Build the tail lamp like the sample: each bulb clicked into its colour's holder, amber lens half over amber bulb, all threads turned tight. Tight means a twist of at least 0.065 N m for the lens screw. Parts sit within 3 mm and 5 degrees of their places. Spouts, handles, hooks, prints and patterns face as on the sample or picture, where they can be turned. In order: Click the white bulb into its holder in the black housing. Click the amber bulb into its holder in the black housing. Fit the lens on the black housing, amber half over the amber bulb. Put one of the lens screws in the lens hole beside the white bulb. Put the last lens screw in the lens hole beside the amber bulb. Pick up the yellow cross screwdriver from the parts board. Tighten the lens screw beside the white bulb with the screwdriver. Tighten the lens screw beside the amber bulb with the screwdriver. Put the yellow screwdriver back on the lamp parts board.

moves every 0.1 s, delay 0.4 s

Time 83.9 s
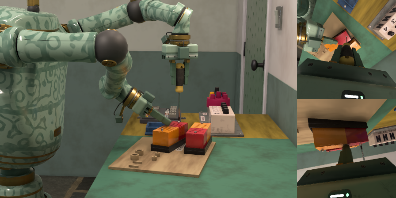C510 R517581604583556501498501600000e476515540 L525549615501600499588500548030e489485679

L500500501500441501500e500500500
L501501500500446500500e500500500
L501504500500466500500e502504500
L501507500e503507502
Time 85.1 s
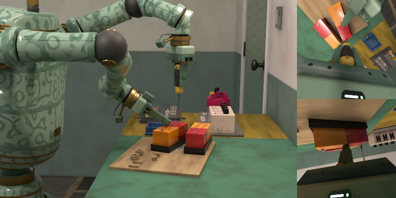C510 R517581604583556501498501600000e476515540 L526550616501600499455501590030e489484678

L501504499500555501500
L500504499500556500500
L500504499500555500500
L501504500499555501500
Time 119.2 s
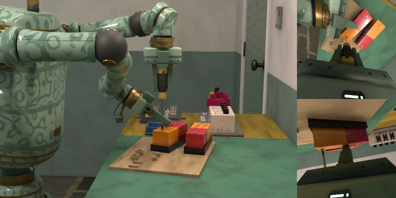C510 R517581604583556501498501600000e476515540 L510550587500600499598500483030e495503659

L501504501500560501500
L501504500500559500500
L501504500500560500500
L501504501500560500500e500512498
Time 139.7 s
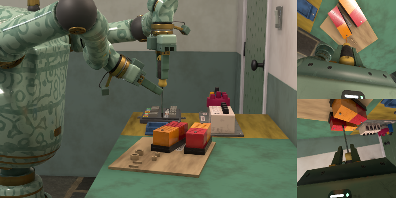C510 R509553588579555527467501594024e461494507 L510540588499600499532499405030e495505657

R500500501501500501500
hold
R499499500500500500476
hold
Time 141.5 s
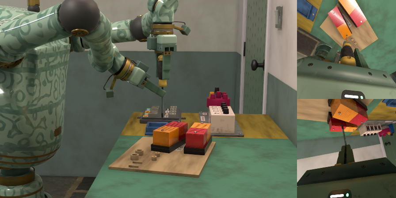C510 R511554589579555527467501594004e461494508 L510541588499600499532499405049e495505657

R481501491495498499500 L500470507499500498500
R483504488489495499500 L502473518497500496500
R488508487483491499500e494488498 L504482529495500494500
R494512486478488499500e495483503 L506493540494500491500
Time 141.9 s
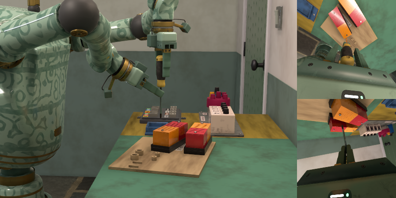C510 R509555588579555527467501594004e460494506 L510537588499600499532499405049e494501657

R498513485474485498500e495481505 L506501547493500490500e500519557
R500513484472483499500e496483505 L506503549492500489500e497525558
R501514483472483500500e497495499 L506504550492500489500e491527557
R501512483473483500500e497505493 L506504549492500489500e485527555
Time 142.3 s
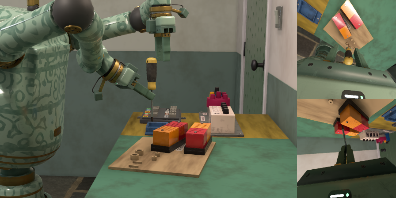C510 R503557582577559524457520588004e458490505 L512527598507599493531491405049e494498672

R500513483473482500500e498507492 L506504548493500489500e481529551
R501514482473481500500e498511491 L506504546493500490500
R501513483474481501500e498514490 L505503540494500492500
R501513483474480502500e498513491 L503502528496500494500
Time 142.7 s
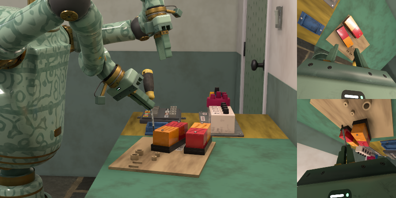C510 R503564574572568517436555554004e456487504 L515528622527594479528472408049e490510697

R500513483474479503500e498509492 L502500517498500496500
R500513482475479503500e498510495 L501500508
R501513483476479503500e498508494
R500514484476478504500e499509495
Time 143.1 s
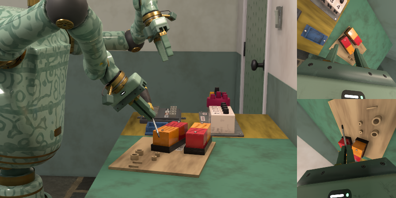C510 R503570566567574509425566508004e455492500 L517529639539587470523460412049e480520715

R500514484476478505500e500511496
R499515485476477506500e501511497
R499516487477477506500e503510500
R497517489478477507500e504509502
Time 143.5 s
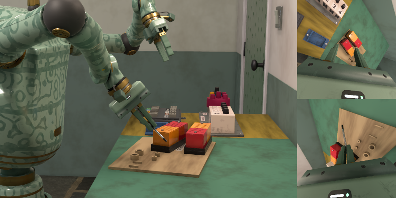C510 R504576560562579502426558465004e454496498 L518529641540586470523459412049e479521717

R497517491479477507500e505510503
R496516492481478507500e504512501
R497515492483481507500e505509504
R498510494488486505500e503508503
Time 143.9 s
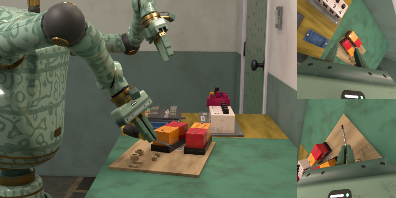C510 R503583553555584493442532425004e455501497 L518529641540587470523459412049e479521716

R498505497493492503500e500510498
R499502498497496501500e499509498 L499500500
hold
R500499500500500500500
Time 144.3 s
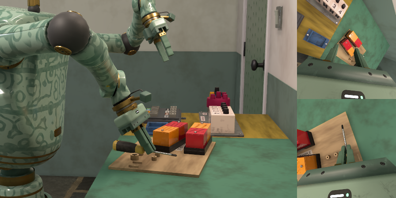C510 R502591550548586485468502405004e457505498 L518529641540587470523459412049e479521716

hold
hold
hold
R499502500
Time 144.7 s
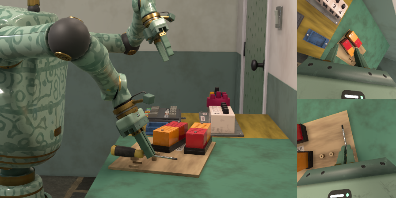C510 R502591549548586485472498404004e457507498 L518530641540587470523459412049e479521716

R498505501500499500500
R498508501
R498509500
R499508500
R499507500
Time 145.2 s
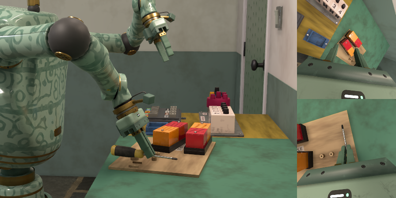C510 R502592549548586485472498404004e457508498 L518530641540587470523459412049e479521716

R500505500
R500503500
hold
hold
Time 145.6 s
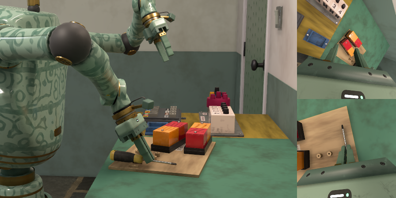C510 R502596549548586485473498404004e458511498 L518530641540587470523459412049e479521716

R499500500500500500519
hold
hold
hold
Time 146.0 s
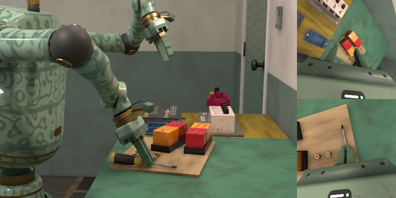C510 R502597549548587485473498404005e458511498 L518530641540587470523459412049e479521716

hold
hold
R497495501500500500526
R494490501
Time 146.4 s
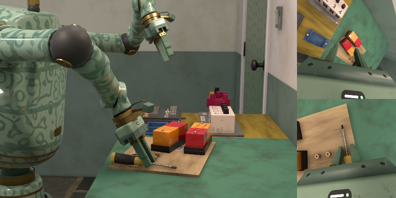C510 R502597549548587485473498404024e458511498 L518530641540587470523459412049e479521716

R491481502
R487472504
R485462505
R484456505
R485456504
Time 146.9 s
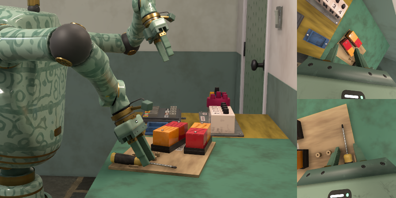C510 R499593550548587485473498404050e457508498 L518530641540587470523459412049e479521716

R487459503
R491470502
R494480502500499500500
R497490501
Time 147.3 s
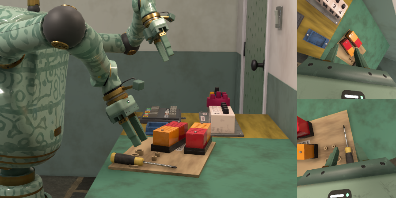C510 R493577552548586485473499404050e453495496 L518530641540587470523459412049e479521716

hold
hold
hold
hold
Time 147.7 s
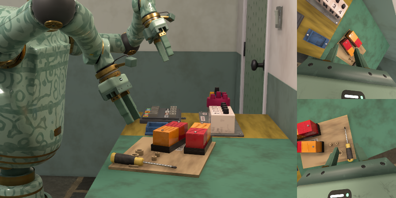C510 R490565553548586486473499404050e449489495 L518530641540587470523459412049e479521716

hold
hold
hold
hold
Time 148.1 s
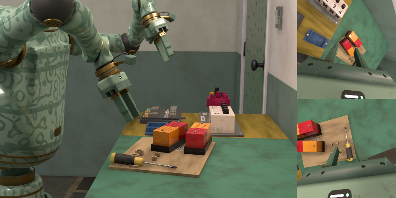C510 R490565553548587486473499404050e449489496 L518530641540587470523459412049e479521716

hold
hold
hold
hold
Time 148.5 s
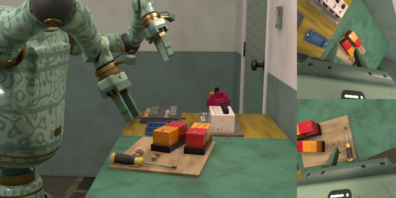C510 R490565552548587486473499404050e449489496 L518530641540587470523459412049e479521716

done
